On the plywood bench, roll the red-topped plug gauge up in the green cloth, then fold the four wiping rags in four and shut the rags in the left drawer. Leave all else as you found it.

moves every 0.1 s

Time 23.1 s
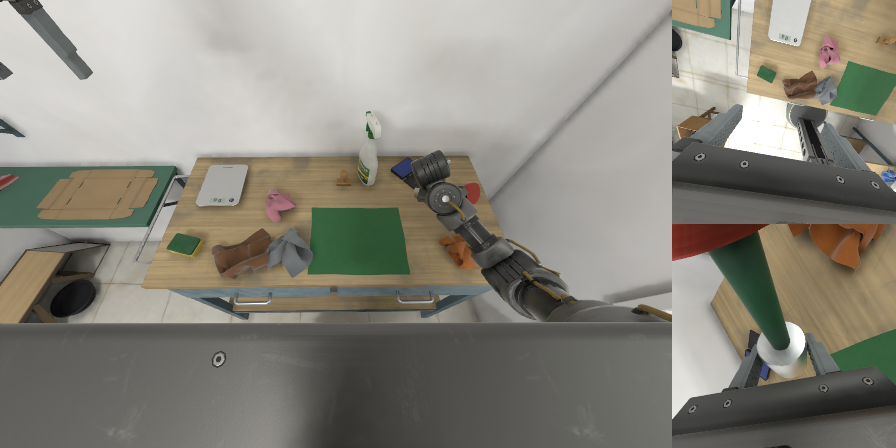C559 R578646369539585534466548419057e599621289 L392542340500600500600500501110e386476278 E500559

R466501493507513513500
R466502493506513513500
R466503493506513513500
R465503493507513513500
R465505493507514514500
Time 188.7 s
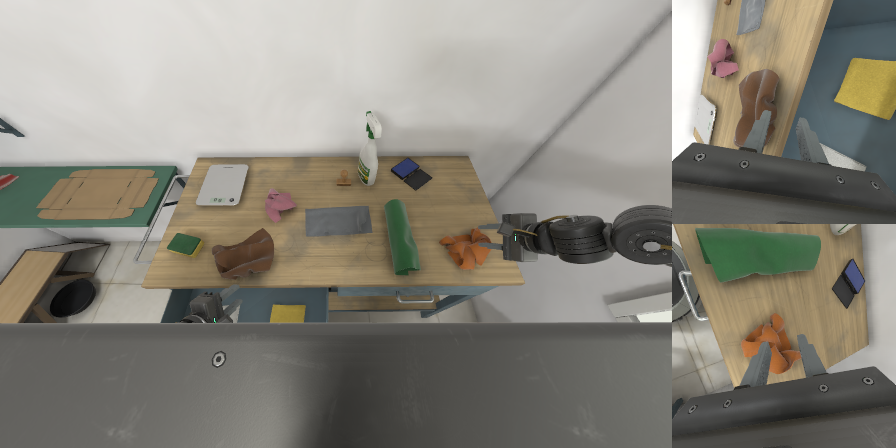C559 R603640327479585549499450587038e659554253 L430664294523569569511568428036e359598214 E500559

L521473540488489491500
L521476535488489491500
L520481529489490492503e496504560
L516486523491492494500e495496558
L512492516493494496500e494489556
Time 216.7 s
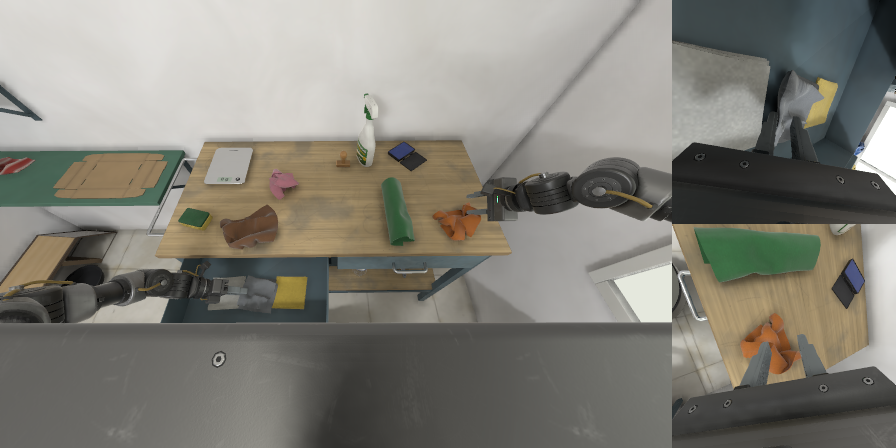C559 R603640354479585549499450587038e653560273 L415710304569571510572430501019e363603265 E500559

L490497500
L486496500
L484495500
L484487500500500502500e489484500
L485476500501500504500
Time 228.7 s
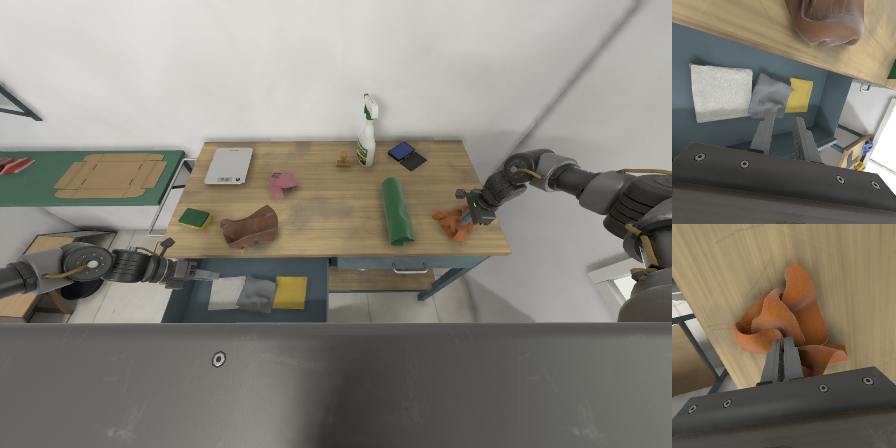C559 R615673359495600507504493600004e631574303 L404673307559580513581441494026e345573257 E500559

hold
hold
hold
R500500500
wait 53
R500499500
hold
R500498500
R500497500
R500494500501499500500 L500498500501501500500
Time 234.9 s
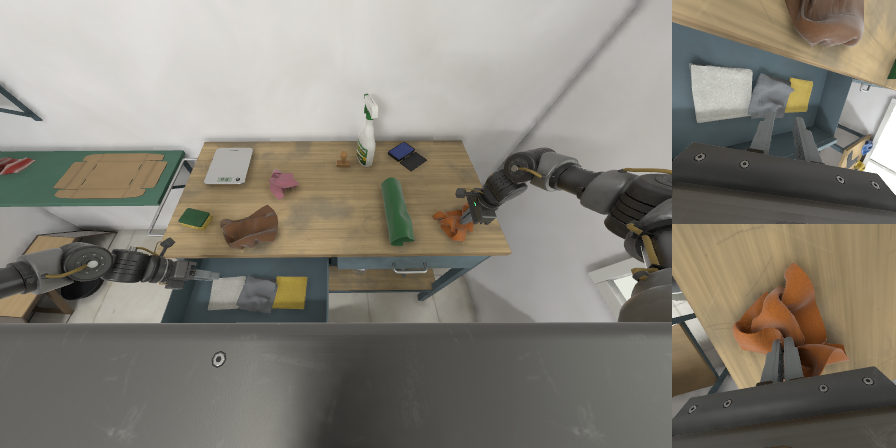C559 R615672359495600507504493600004e632573302 L404673307559580513581441494026e345573257 E500559

R500489500502499501500 L501495501502502500500
R499477500506498503500e518486485 L501486502505503499500
R498466500510497505500e526479477 L502478503507505497500
R498458500512495506500 L502472503509507497500
R498456500513495507500 L502471504510507497500
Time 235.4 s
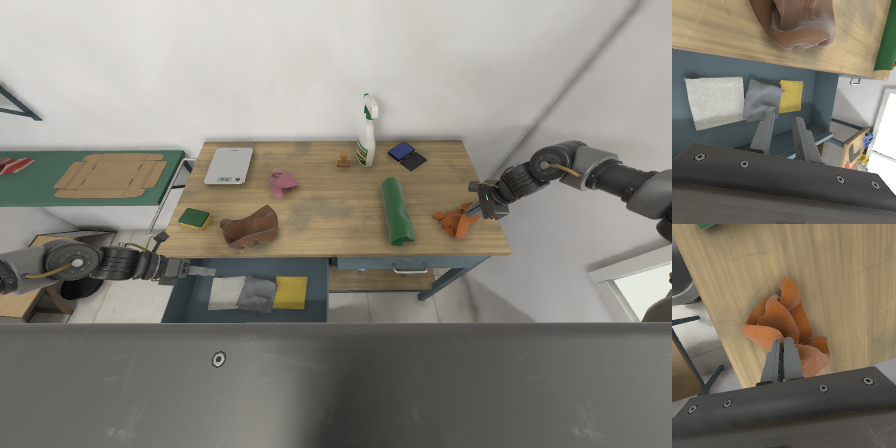C559 R614657359488597521499479598004e641566294 L405664308563576516578440481026e344568254 E500559

R498455502514495508500 L503472506511508496500
R497455503514494508500 L506473509511508495500
R496452504515494508500 L510473515512509495500
R494449505516493509500 L515473521513509495500
R493448504517493510500 L520474527513510495500
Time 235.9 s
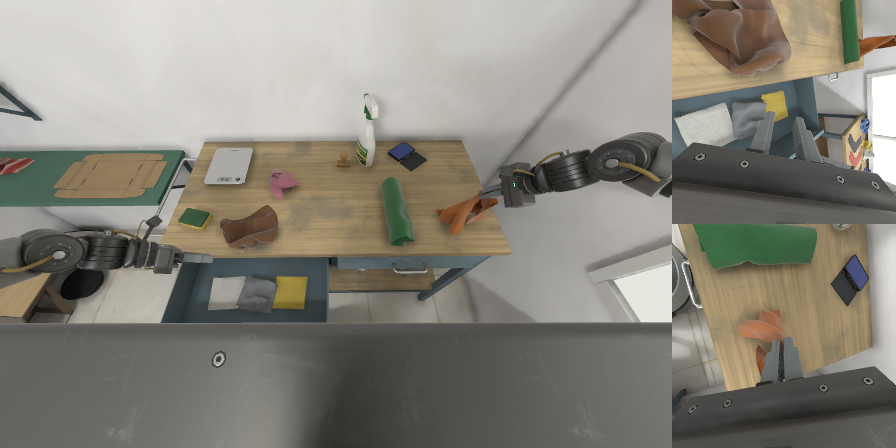C559 R612633361472586542494454589004e652558277 L410650315571567521569441458026e343564252 E500559

R493448505518493510500 L524474531514510495500
R492449504517494509500 L526476533514511495500
R491449504517494509500 L525477533515511495500e506508520
R488449504515494508500 L523480531516511494500
R487450504515494508500 L521481528516511494500
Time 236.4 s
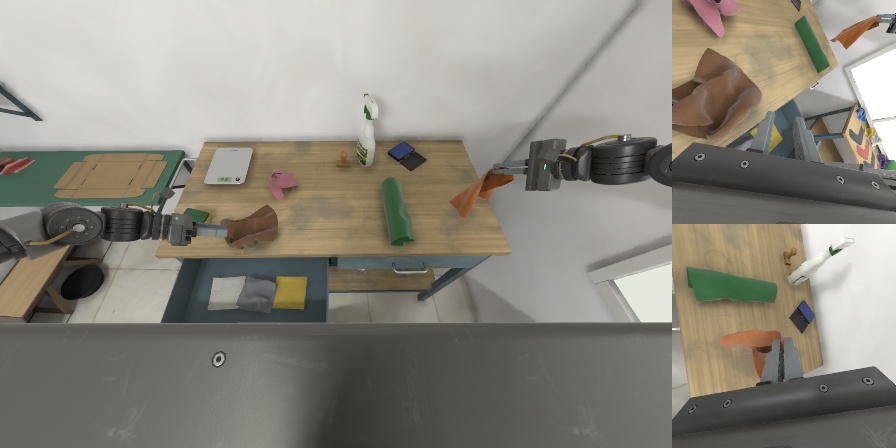C559 R607607363455566560494430572004e657553262 L422639331581554522553450432026e345568261 E500559

R483452504514494508500 L520484524515512494500
R480453504513495507500 L518484524516512495500
R477455504512495506500 L518486523516511494500
R474458504511496506500 L518487522516511494500
R470462503510496506500 L519489521516511494500
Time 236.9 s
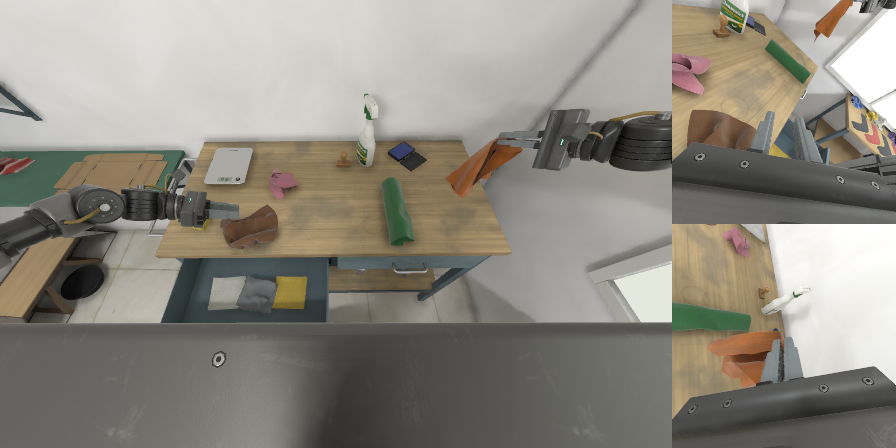C559 R596585364443546568498417555004e658551258 L431632343590540518532468411026e350574272 E500559

R465467502508497505500 L520490522516511495500
R462476501e498498513 L520494520513510496500
R458484500502499501500e496496520 L520496518511508496500
R456490500e494498523 L518498515509507496500
R455492499e492502527 L517498513508506497500
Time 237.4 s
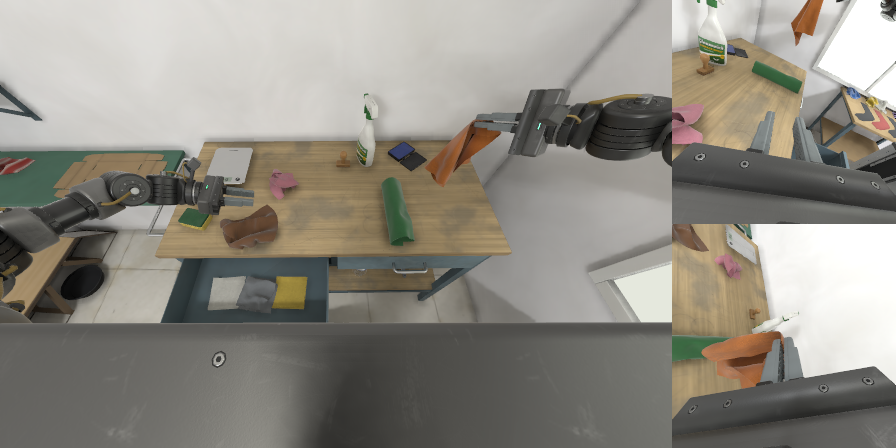C559 R576575365440540569499413550004e656549266 L441629352595530511516485402026e358579284 E500559

R455494499e491502530 L516498511507505498500
R455495499 L515499510506504498500
R455495499 L514499509505504498500
R455496499 L514499508505503498500
R455498499 L513499507504502499500
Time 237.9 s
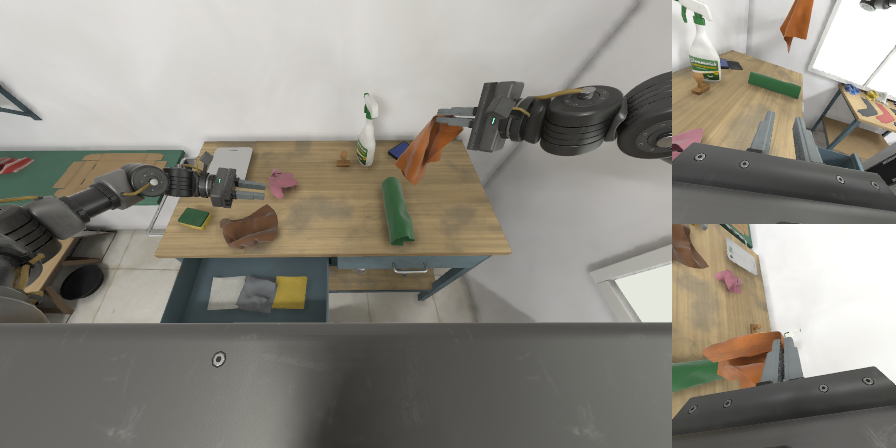C559 R553572364440540569499413550004e650550282 L448628357596526507509495401026e363581291 E500559

R456499499 L513500506503502499500
R460499500 L512499505503502499500
R462500499499500500500 L513500504
R464502499 L511500504501501500500
R465503499498500500500 L511501503501501500500
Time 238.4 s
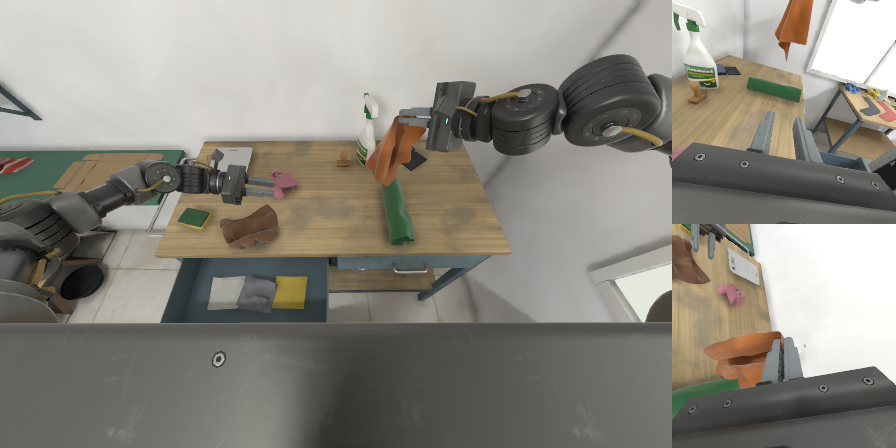C559 R534573364440541569499414551004e638549300 L454628359597525505506498400026e368583295 E500559

R466504500497500500500 L511501503502501500500
R466504500497500499500 L511501503
R468505499497500499500e471491527 L510501502
R472505499497500500500e475493522 L508502501501500499500
R477505499497500500500e478496517 L506502500
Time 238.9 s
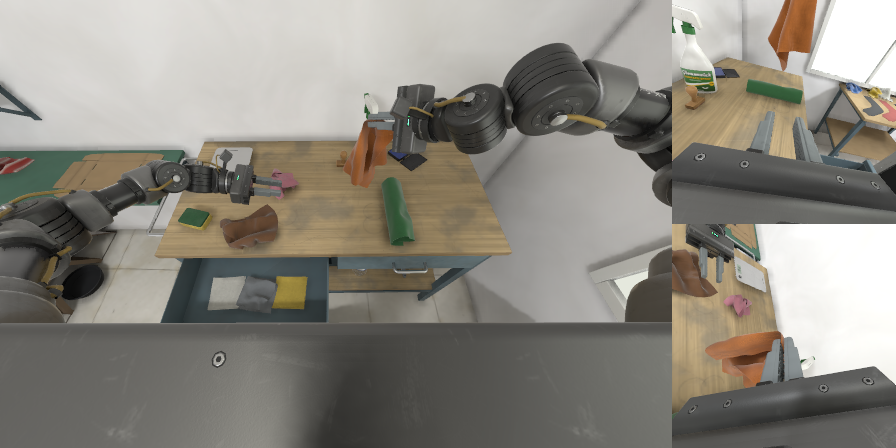C559 R518575364440545566499417556004e624547314 L459629360597524505505500400026e371584298 E500559

R482505499e482498513 L505501500
R488504499499500500500e488497508 L504500500
R492502500499500500500e492497506 L503500500
R496500500 L502500500
hold
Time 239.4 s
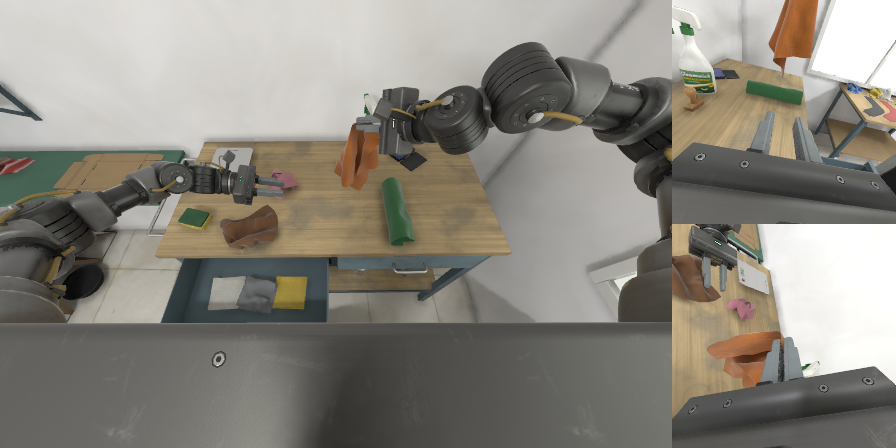C559 R513577364440546565499418557004e618546318 L461630360597524505505500400026e372585298 E500559

hold
hold
hold
hold
hold
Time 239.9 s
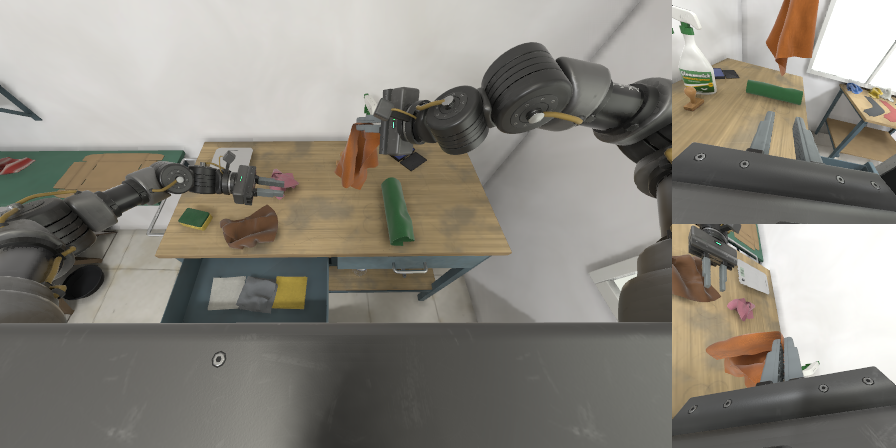C559 R513577364440546565499418557004e618546318 L461630360597524505505500400026e371585298 E500559

hold
hold
hold
hold
hold
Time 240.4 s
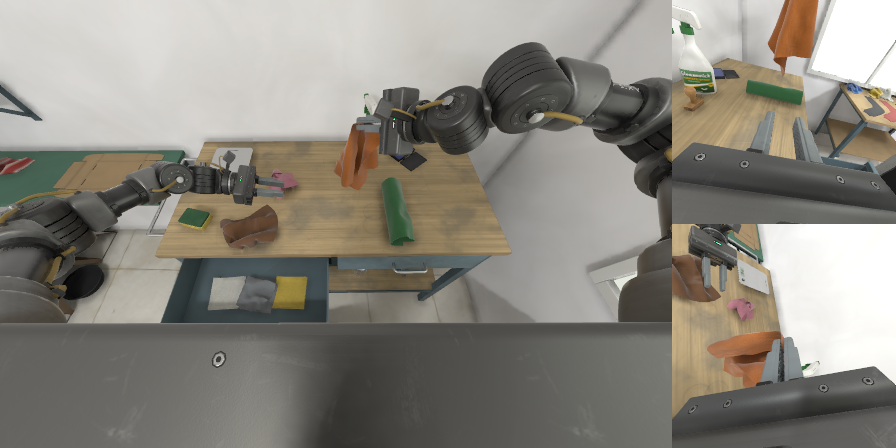C559 R513577364440546565499418557004e618546318 L461630360597524505505500400026e371585298 E500559

hold
hold
hold
hold
hold
hold
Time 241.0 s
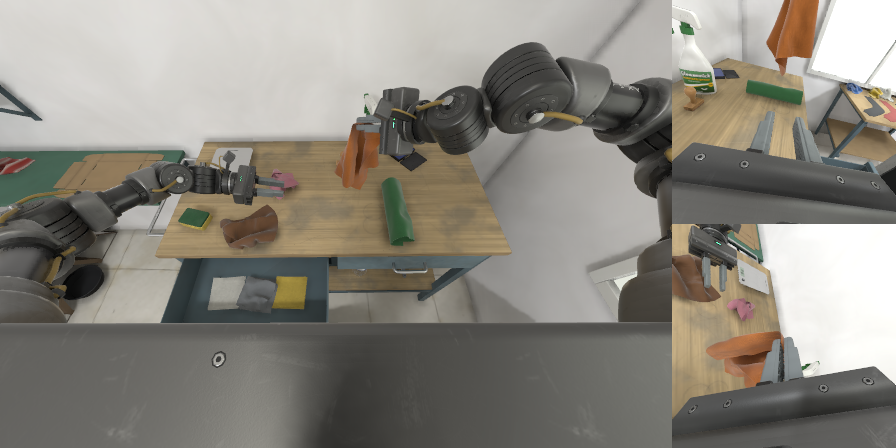C559 R513577364440546565499418557004e618546318 L461630360597524505505500400026e371585298 E500559

hold
hold
hold
hold
hold
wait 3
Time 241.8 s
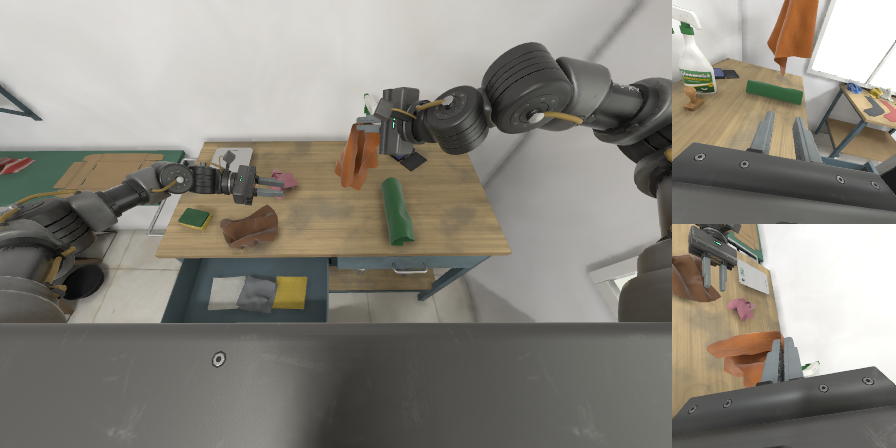C559 R513577364440546565499418557004e618546318 L461630360597524505505500400026e371585298 E500559

hold
hold
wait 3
L501499500
L503498500500501499500
L507495501500501498500
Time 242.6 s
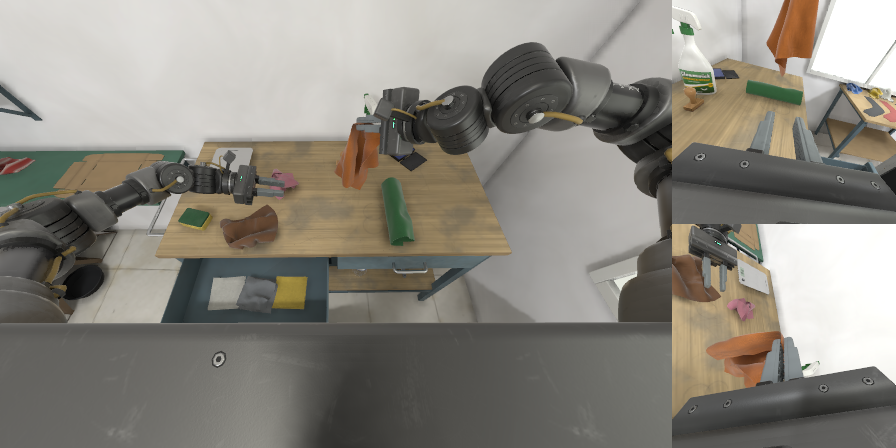C559 R513577364440546565499418557004e618546318 L461629360597524505505500400026e372585299 E500559

L514491501500502496500
L521487501500502495500
L528482502500503493500
L532480502500503491500
L530481502500503491500
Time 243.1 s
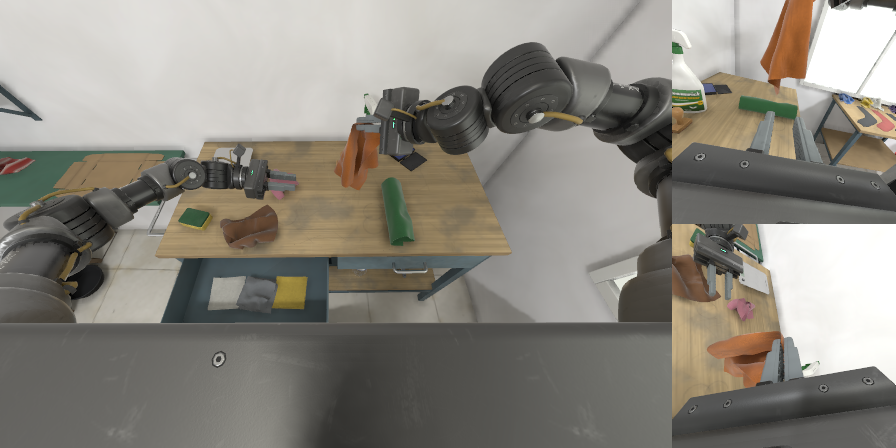C559 R513577364440546565499418557004e618546318 L472622361599514500500500400026e377588302 E500559

L525484502500502493500
L518487502500502495500
L512492500500501497500
L505496500500500498500
L502499499500500499500
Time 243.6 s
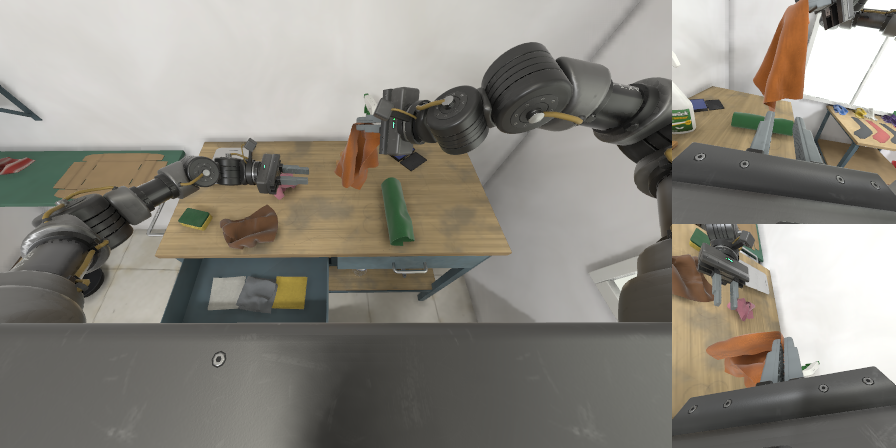C559 R513577364440546565499418557004e618546318 L480617362600506498498500400026e382591305 E500559

hold
L500500500
hold
hold
hold
L501500500500500499500
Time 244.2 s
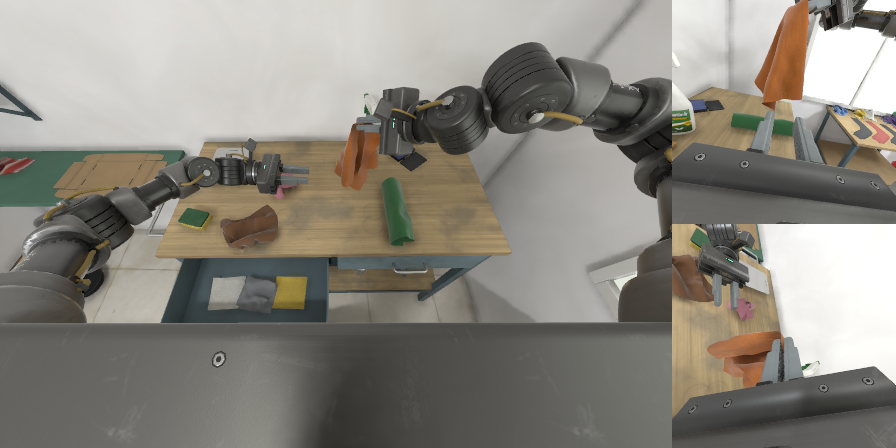C559 R513577364440546565499418557004e618546318 L480617362600505498498500400026e382591305 E500559

R500498499 L503500500500499498500
R500496500 L506501500501498497500
R500494500 L509502500501497496500
R500493500 L511502500501496494500
R500492499 L514502500501494493500
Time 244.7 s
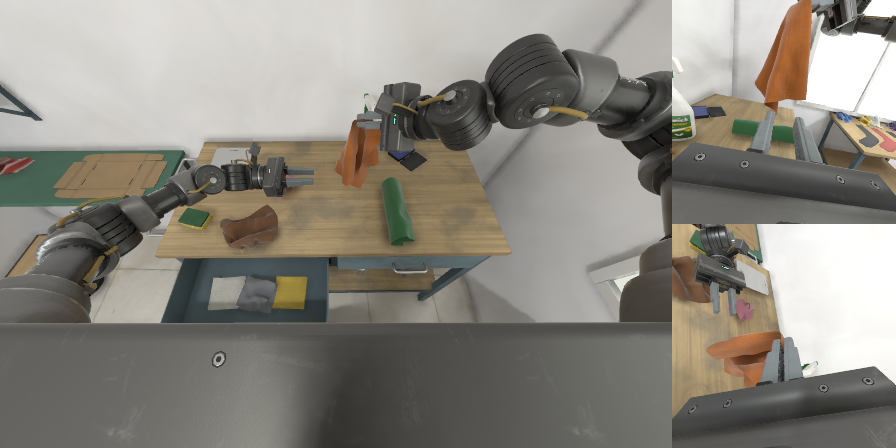C559 R513575364440546565499418557004e618544318 L484618362600498502502501400026e384595303 E500559

R500490499 L517503500501493491500
R500488500 L520504500502493490500e514524490
R500486500 L521505500502492489500e517526489
R500486500 L523505500502491488500
R500485500 L524505500502490487500
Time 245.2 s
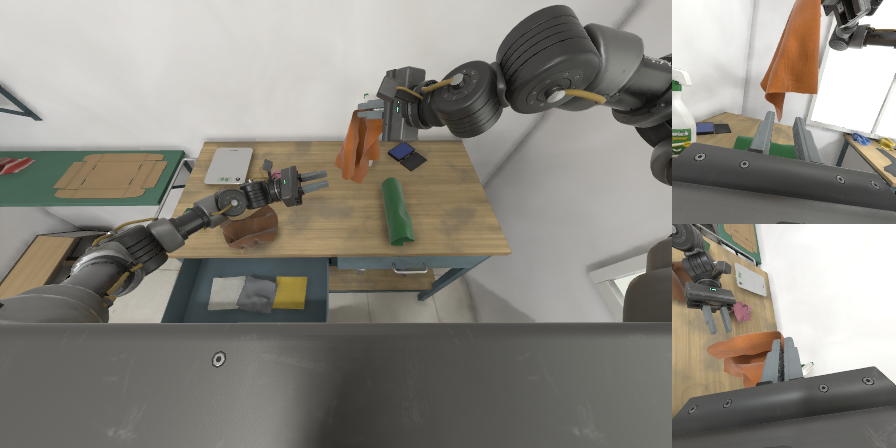C559 R513568364440546565499418557004e617539318 L495620362597480515516503401026e392608298 E500559

R500485500 L523504500502490487500
R500486499 L522504500502491488500
R500487500 L520504500502492489500
R500489500 L518504500501493490500
R500490500 L515503500501494492500
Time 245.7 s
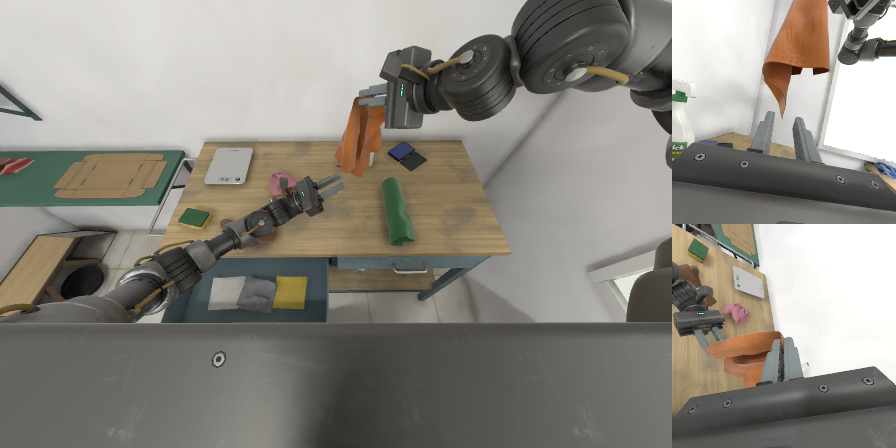C559 R513562364440546565499418557004e617534318 L505622363588461527530501405026e407621291 E500559

R499492500 L512502500501495494500
R499494500 L509502500501496495500
R500496500 L506502500500497496500
R500497500 L504501500500498497500
hold
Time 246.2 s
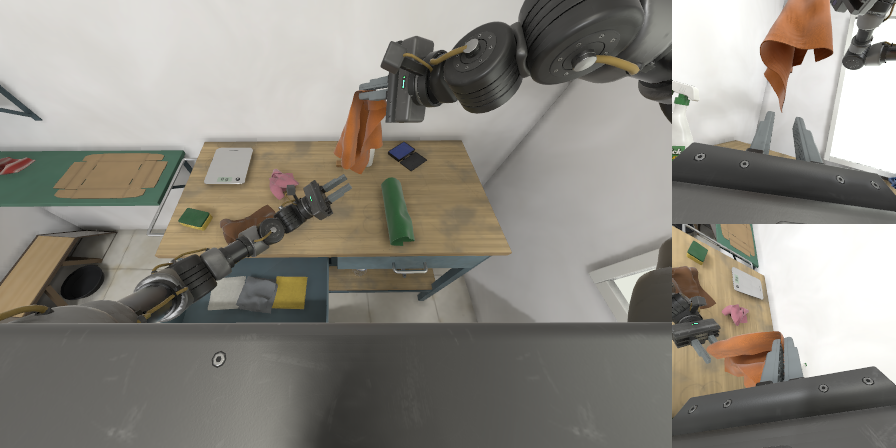C559 R513560364440546565499418557004e616531318 L509623363583455531535500406026e414626289 E500559

L501500500
hold
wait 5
L502498501
L505497502
L510494503
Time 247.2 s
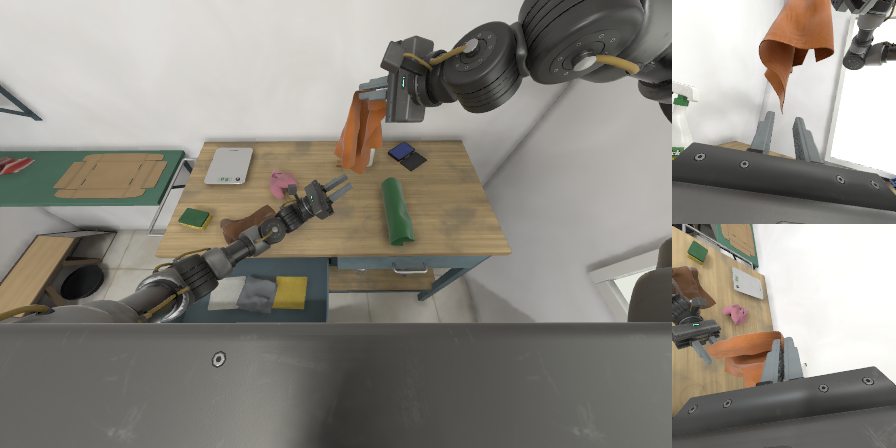C559 R513560364440546565499418557004e616531318 L510622363583454531535500406026e415626289 E500559

L514492505
L518490506
L520489507
L520489507
L517490506
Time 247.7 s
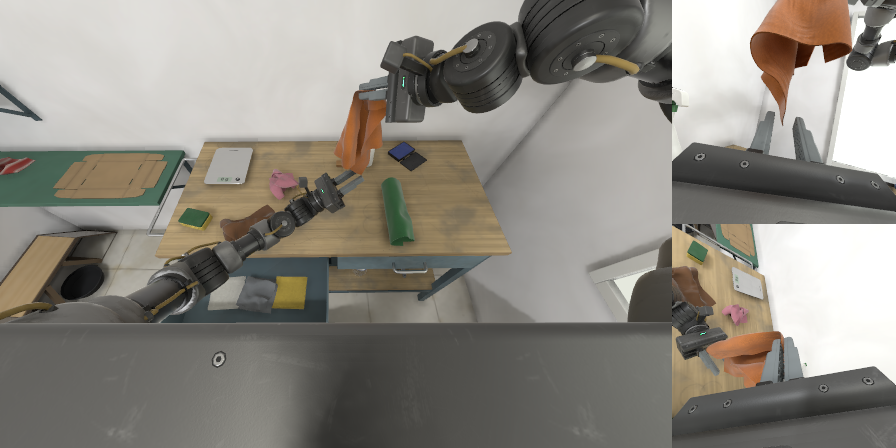C559 R513560364440546565499418557004e616531318 L518617366583454531535500406026e422624293 E500559

L512494504
L507496503
hold
hold
hold
L500500500500500500473
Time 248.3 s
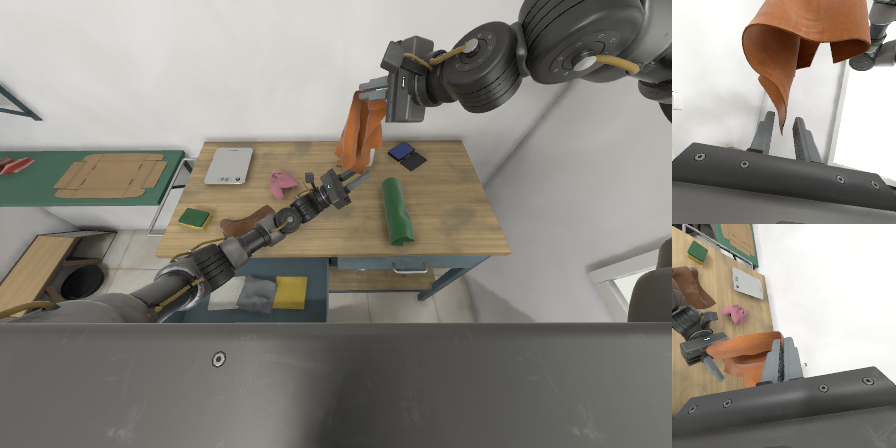C559 R513560364440546565499418557004e616531318 L522616368583455531535500406026e425624295 E500559

hold
hold
hold
hold
hold
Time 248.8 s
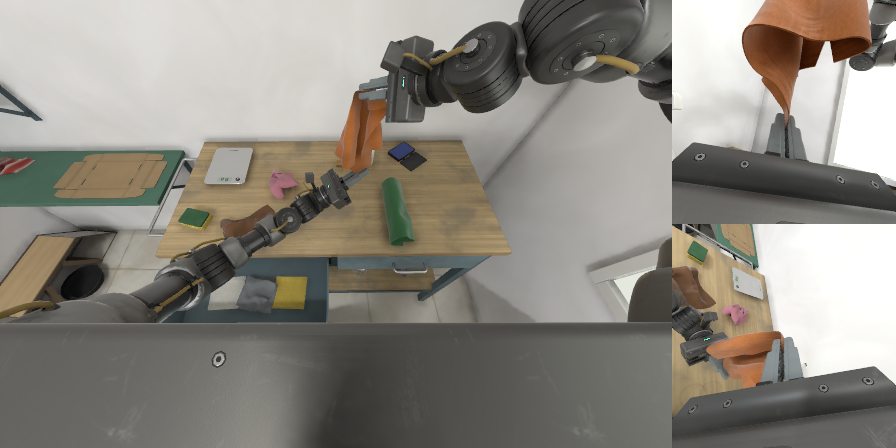C559 R513560364440546565499418557004e616531318 L522616368583455531535500406002e425624295 E500559

hold
hold
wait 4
R504501499499500501500 L496499499500499502500
R508503499497499502500 L492498499501499505500
R515507499496498504500 L485498498501498509500
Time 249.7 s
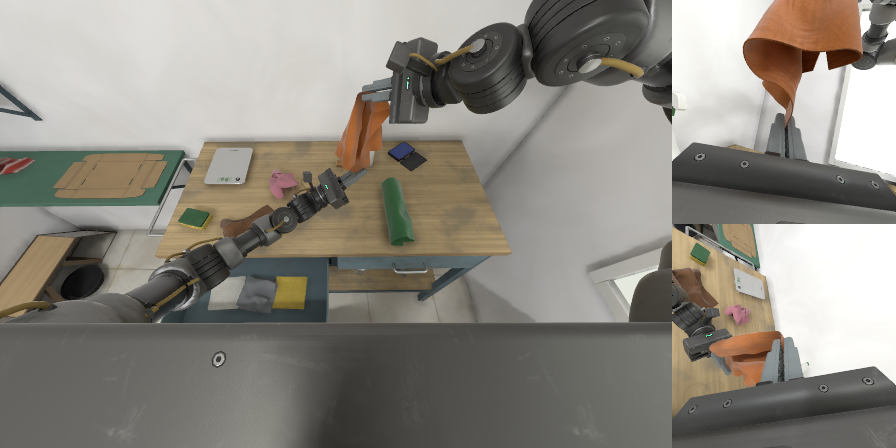C559 R514560364439547564499419559004e618533317 L521615367584457532536501407002e422623294 E500559

R520510499494497506500 L479496498502497512500
R526514498492496507500 L474495497502496515500
R528516498491496508500 L472493497503496517500e451480503
R526519498490496509500 L472492497503495519500
R522520498490495509500 L473492498503495520500
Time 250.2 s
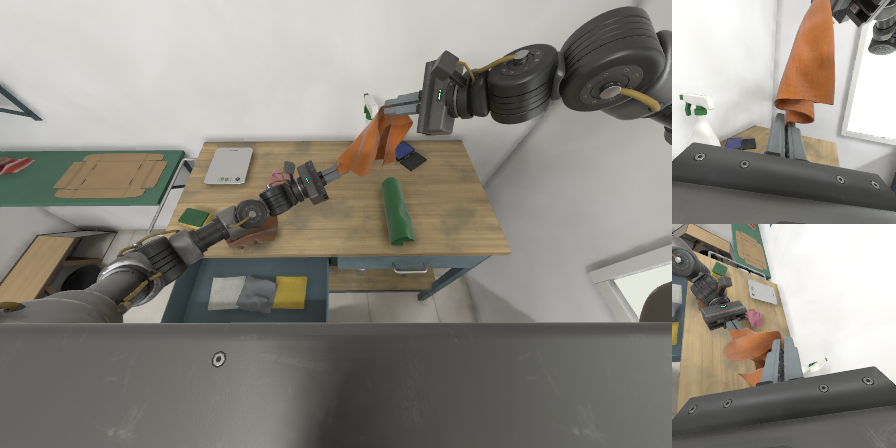C559 R527568363429547552506430571004e633544306 L507612366591482538541517410002e400616295 E500559

R518521498490495509500e520519478 L476491498502495520500e476484503
R515522498491495509500 L479490498502495519500e468473505
R514525498490495509500 L480488498502495519500
R513526498490496509500 L480487498503495519500
R511528499490496509500 L482487498503495520500
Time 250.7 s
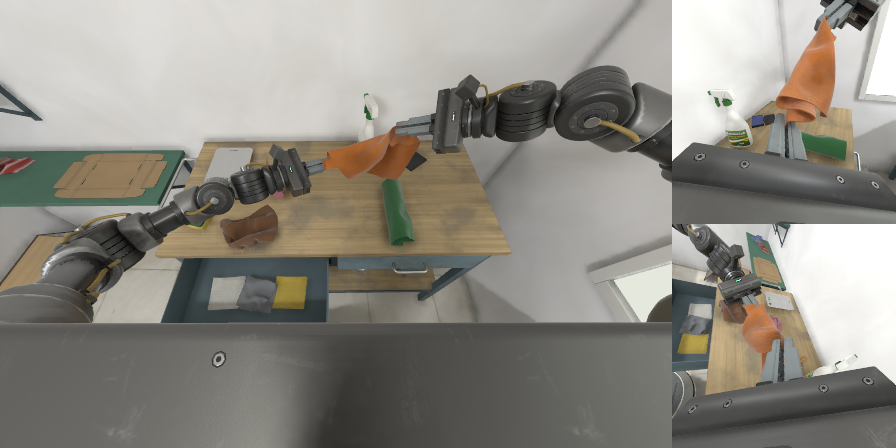C559 R535580362418543539509444582004e640554297 L496607365588511546540534415002e384602297 E500559

R509528499490495509500 L483486498502495520500
R508529499490495509500 L485485499502495520500
R507528499490496509500 L487485499502495519500
R504528499490496509500 L491485499502495519500
R501527499490495508500 L494486499502495520500
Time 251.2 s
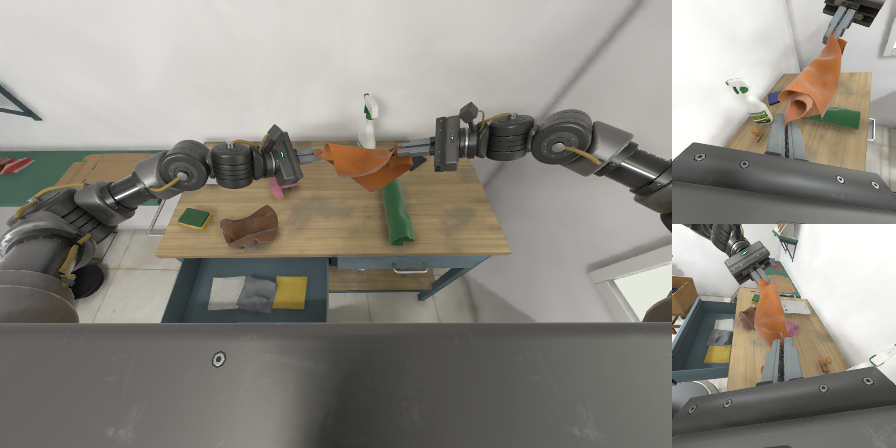C559 R538595362410535525510461591004e641564294 L490599365575537555534550420002e378586304 E500559

R497526499491495508500 L497487499502496520500
R494526499490496509500 L498488499502495520500
R490525499490496509500 L500488499502495520500
R487524499490496509500e485518511 L501489498502495520500
R485523499490495508500 L502489498502495520500
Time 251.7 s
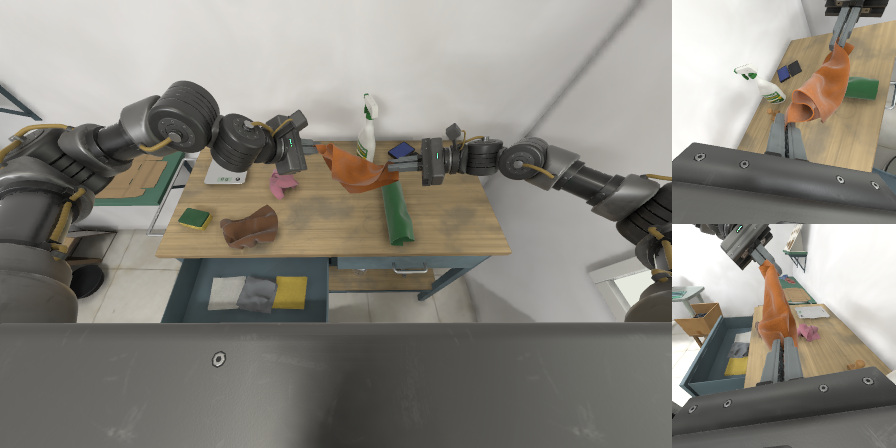C559 R534608361404524512507478597004e636574298 L489593364555556562521562425002e387566319 E500559

R484524500490495508500 L502488498502495520500e543434530
R482524500490496509500 L503488499502494520500e551423525
R482523500491496509500 L502488499502494520500e555420517
R482523499491496508500 L503487499502494520500e557426509
R482522499491496507505 L502486498501495518500e554435501
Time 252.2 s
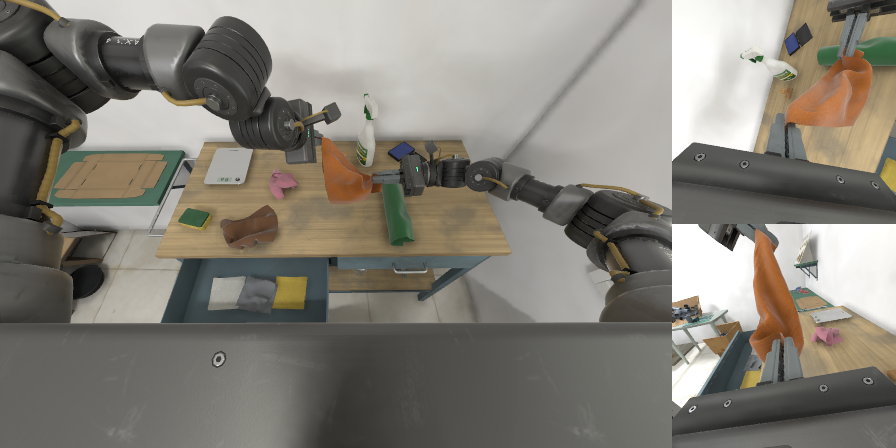C559 R526618361401512502501494600004e625585303 L490588364531566568507570429002e411531329 E500559

R486519499493497505500 L501489498501496513500e539453497
R492512501497499503523 L499491499500498507500e521471495
R497507501 L499495499e509482495
R499504500 L499496499e504486495
R505502500 Le503489496
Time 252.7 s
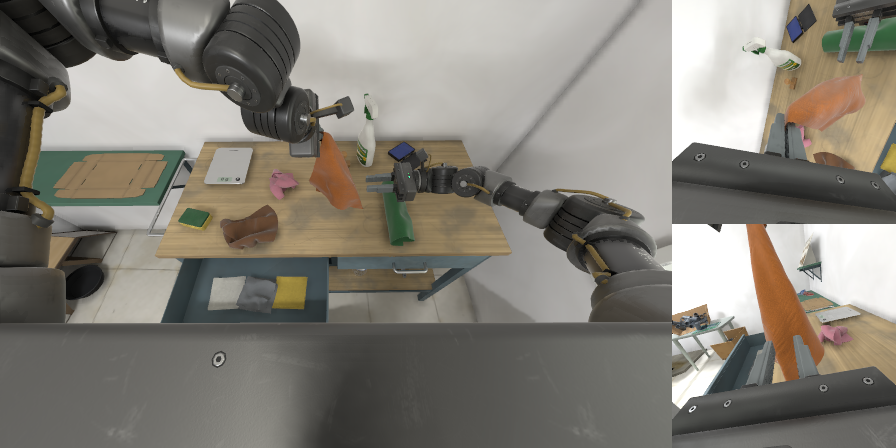C559 R522624361400507499499500600027e619590305 L490584363520569570501571429002e422515327 E500559

R512501500 Le501493497
R518500500 L501500500
R519500500
R515499500
R509500500
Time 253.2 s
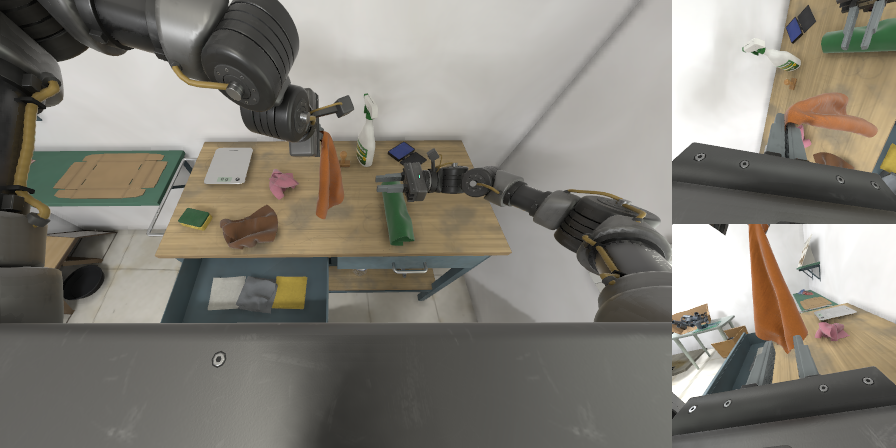C559 R530624361400507499499500600027e622588303 L490583363520569569501571429002e421514326 E500559

R504500500
R502500500
hold
hold
hold
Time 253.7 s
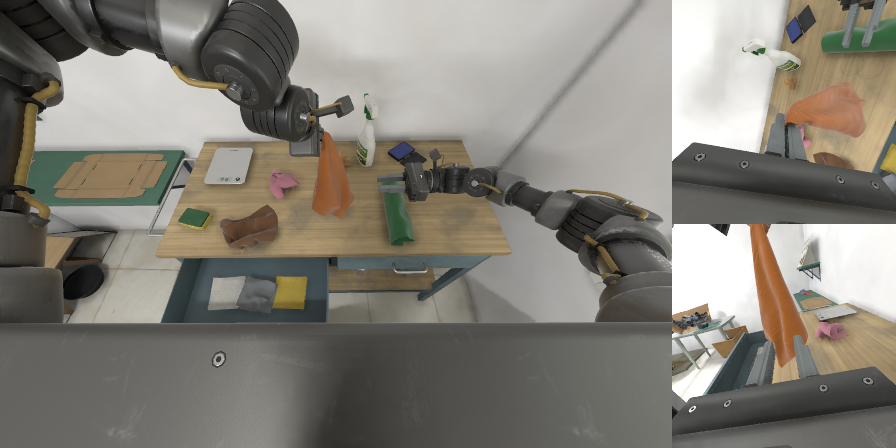C559 R531625361400507499499500600027e623588303 L490583363520569569501571429002e421514326 E500559

hold
hold
hold
hold
hold
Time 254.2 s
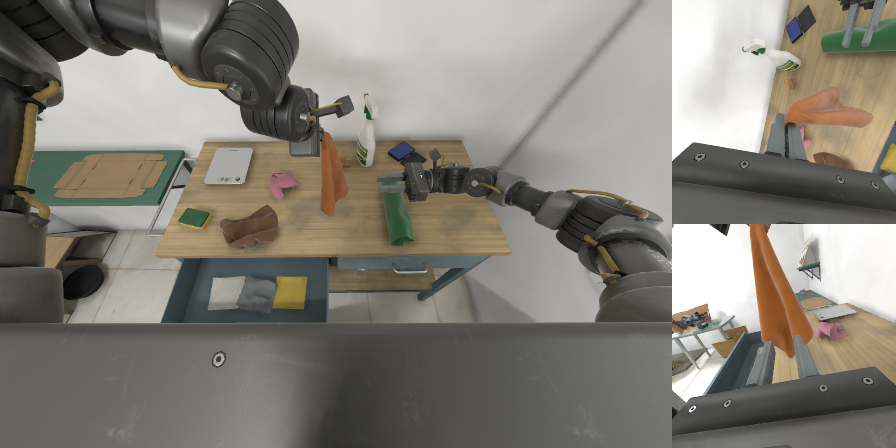C559 R531624362400507499499500600027e623588303 L490583363520569569501571429002e422514326 E500559

hold
hold
hold
hold
hold
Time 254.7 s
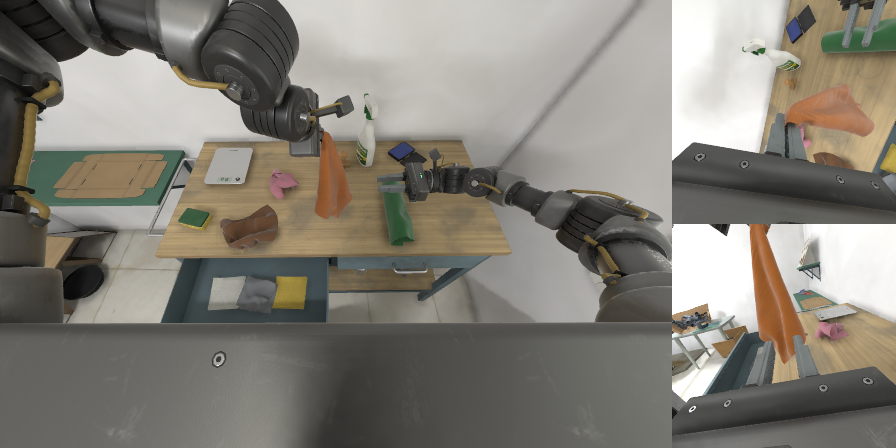C559 R531624362400507499499500600027e623588303 L490583363520569569501571429002e422514326 E500559

hold
hold
hold
hold
hold
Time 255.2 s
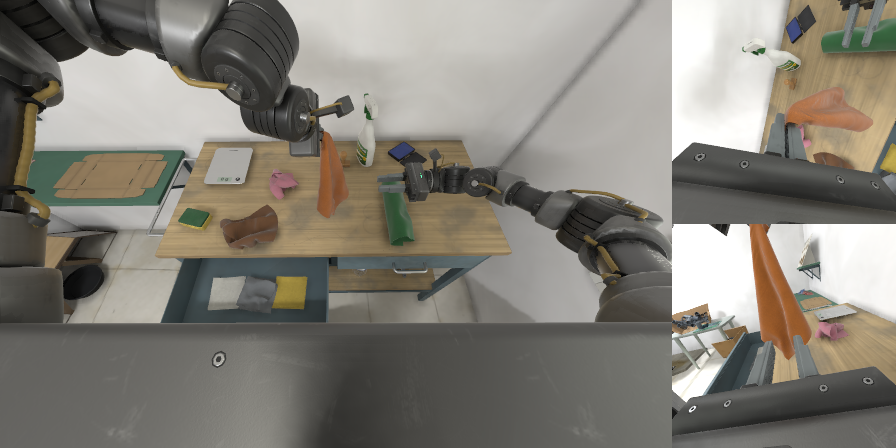C559 R531624362400507499499500600027e623588303 L490583363520569569501571429002e422514326 E500559

hold
hold
hold
hold
hold
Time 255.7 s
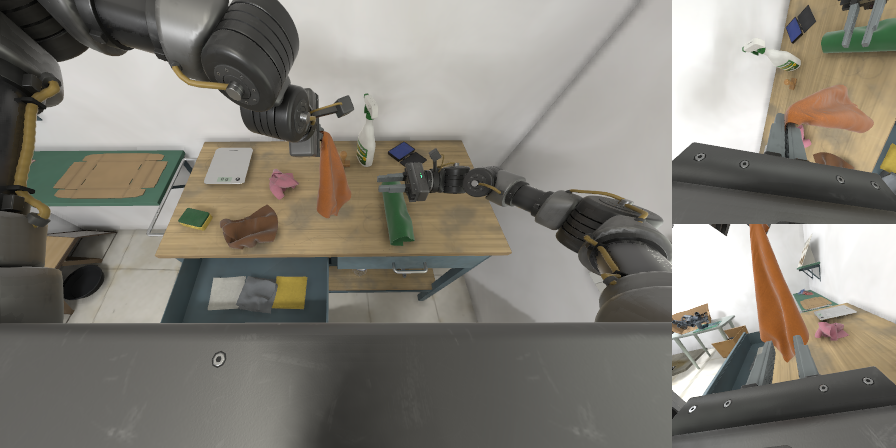C559 R531624362400507499499500600027e623588303 L490583363520569569501571429002e422514326 E500559

hold
hold
hold
hold
hold
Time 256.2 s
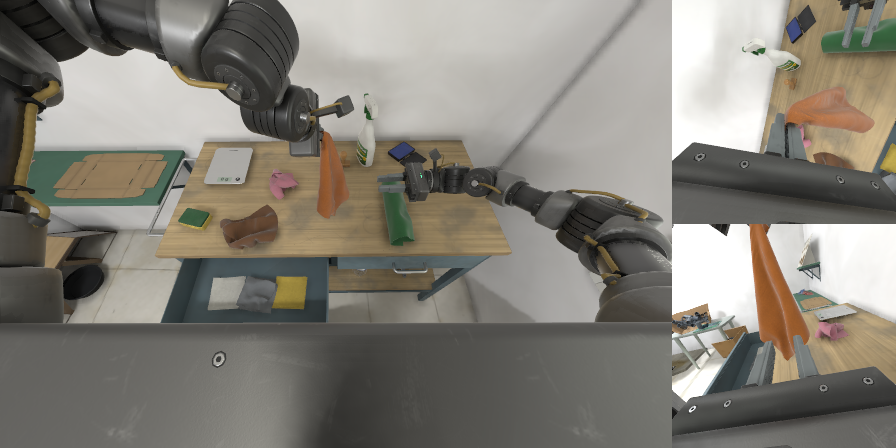C559 R531624362400507499499500600027e623588303 L490583363520569569501571429002e422514326 E500559

hold
hold
hold
hold
hold
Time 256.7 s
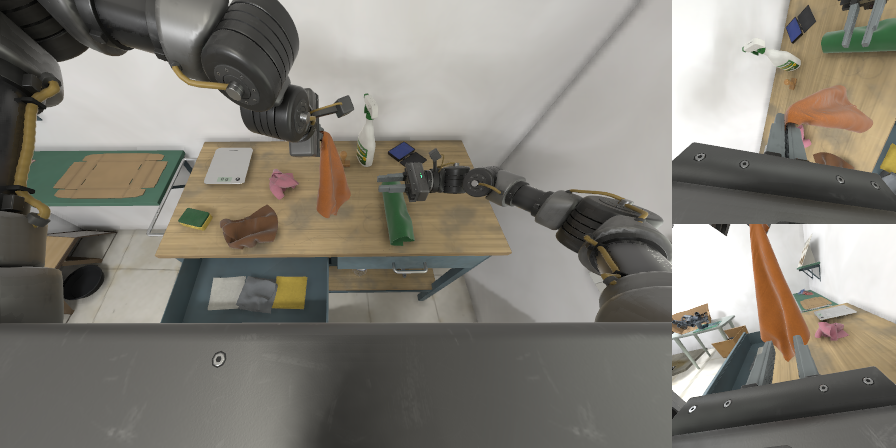C559 R531624362400507499499500600027e623588303 L490583363520569569501571429002e422514326 E500559

hold
hold
L500500500501500501500e504494498
L500500500501501502500e505491497
L500499500501503504500e505489496
L500498500501504505500e505489496
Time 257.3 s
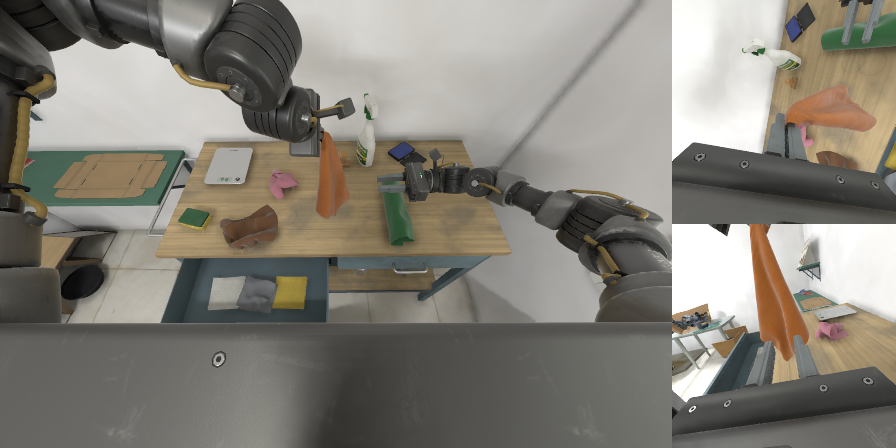C559 R531624362400507499499500600027e623588303 L490583363519569570497572430002e423511325 E500559

L500499501502505507500e508486495
L500499502503506508500e510484494
L500500502503507510500
L501499502503508511500
L501499503504509512500
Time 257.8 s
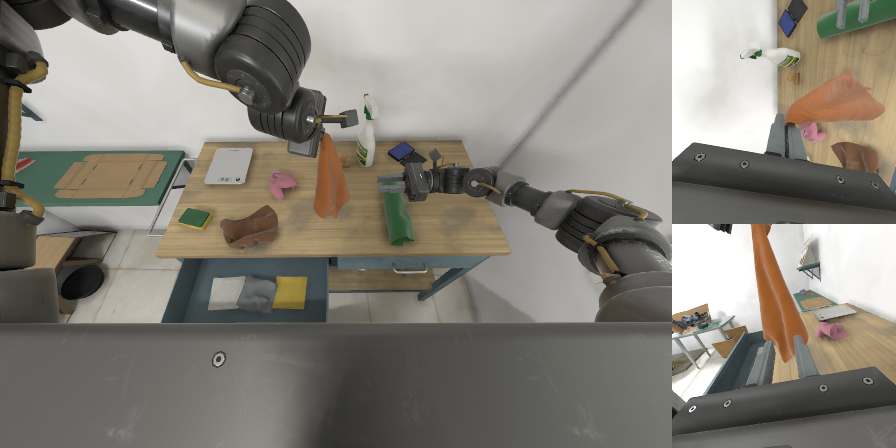C559 R531625362400507499499500600027e623588303 L491583364516569571477573435002e427505324 E500559

L500499503504509513500
L500499503504510514500
L501498503504510514500e510494497
L501498503505510513500
L501499503505510513500e513489494
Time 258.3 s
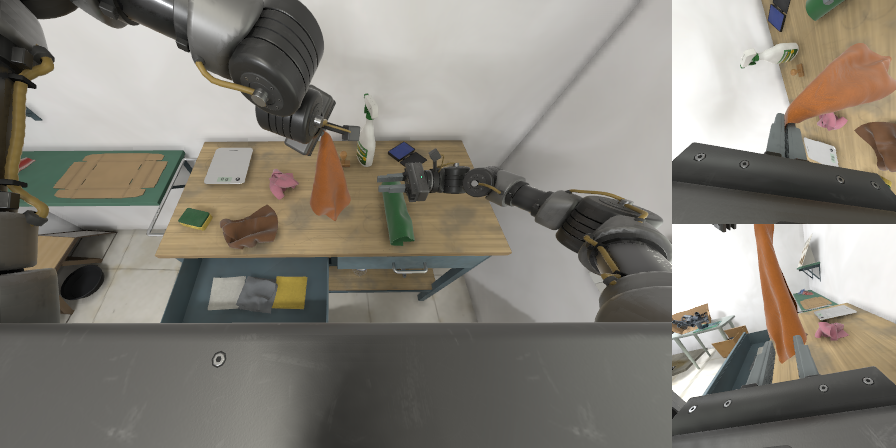C559 R531625362400507499499500600027e623588303 L491582366513566574450569447002e432503323 E500559

L500499503504509513500e515485492
L501498503504510514500
L501499502504510514500
L501499503504510514500
L500499503504510513500
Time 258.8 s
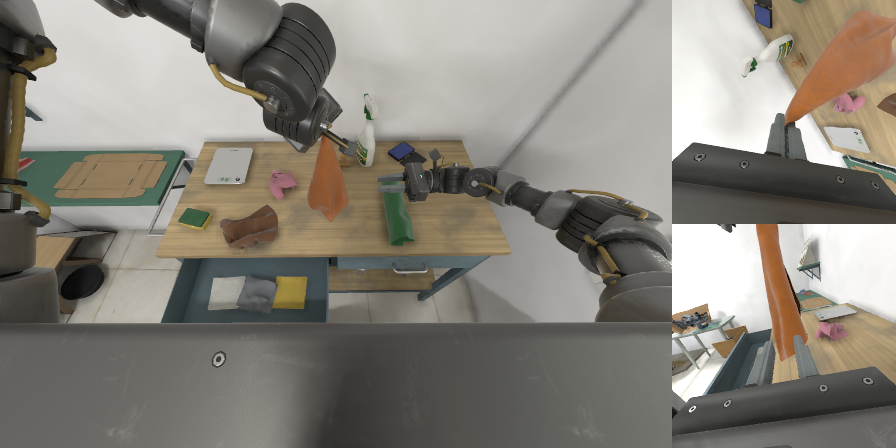C559 R531625362400507499499500600027e623588303 L492582368510564576427557462002e438499320 E500559

L501499503505510513500
L501499503505510513500
L501498503504510514500
L501498503504510514500e509496496
L501499502504509513500
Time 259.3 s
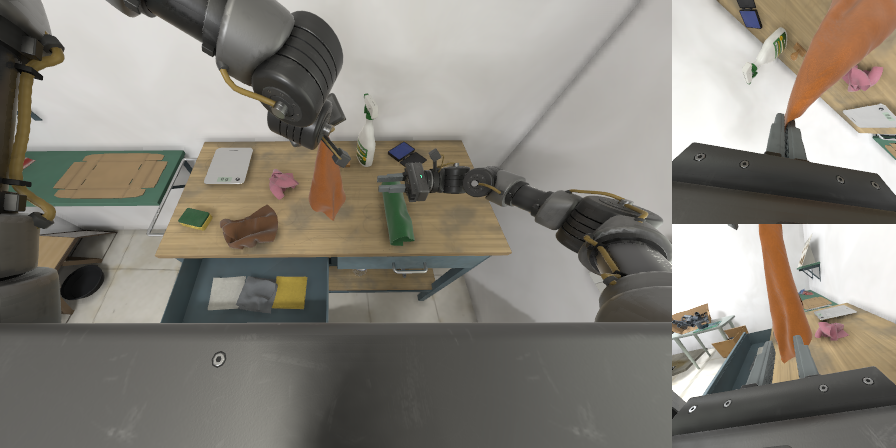C559 R531624361400507499499500600027e623588303 L492581369509560579411540479002e441498320 E500559

L501499502504509513500
L501498503504509512500
L500499503504508511500
L500499502503507509500
L501499501502505507500
